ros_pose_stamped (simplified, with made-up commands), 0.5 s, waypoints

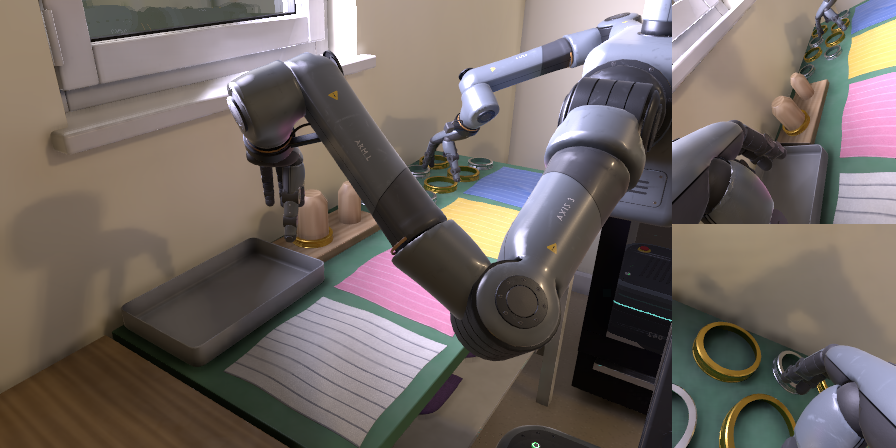R 526 -333 832, 2 -1 -100, 89 -46 2, 96, tips 17 -13 122, 29 106 124, 6 107 125, -13 40 67. L 448 392 1005, 0 -1 -100, -60 80 -1, 96, tips 17 13 122, 29 -106 123, 6 -107 125, -18 -107 121. Base. Camera -34 967 1344, 52 -74 -43, -83 -56 -3
right_pose: {position: {x: 0.5256, y: -0.3328, z: 0.8318}, orientation: {x: 0.855, y: 0.518, z: 0.004, w: 0.009}}
right_gripper: {position: 0.0960}
right_thumb: {thumb_x: 0.0172, thumb_y: -0.0132, thumb_z: 0.1217}
right_index: {index_x: 0.0291, index_y: 0.1059, index_z: 0.1235}
right_middle: {middle_x: 0.0056, middle_y: 0.1069, middle_z: 0.1246}
right_ring: {ring_x: -0.0131, ring_y: 0.0399, ring_z: 0.0665}
left_pose: {position: {x: 0.4477, y: 0.3918, z: 1.0045}, orientation: {x: -0.316, y: 0.949, z: -0.003, w: 0.001}}
left_gripper: {position: 0.0960}
left_thumb: {thumb_x: 0.0170, thumb_y: 0.0127, thumb_z: 0.1220}
left_index: {index_x: 0.0291, index_y: -0.1060, index_z: 0.1235}
left_middle: {middle_x: 0.0056, middle_y: -0.1069, middle_z: 0.1246}
left_ring: {ring_x: -0.0180, ring_y: -0.1070, ring_z: 0.1210}
base: {forward: 0.0000, left: 0.0000, turn_left: 0.000}

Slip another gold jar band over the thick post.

right_pose: {position: {x: 0.5261, y: -0.3332, z: 0.7962}, orientation: {x: 0.855, y: 0.518, z: 0.004, w: 0.009}}
right_thumb: {thumb_x: 0.0173, thumb_y: -0.0134, thumb_z: 0.1222}
right_index: {index_x: 0.0290, index_y: 0.1059, index_z: 0.1236}
right_middle: {middle_x: 0.0056, middle_y: 0.1071, middle_z: 0.1245}
right_ring: {ring_x: -0.0131, ring_y: 0.0398, ring_z: 0.0665}
base: {forward: 0.0001, left: 0.0000, turn_left: 0.000}
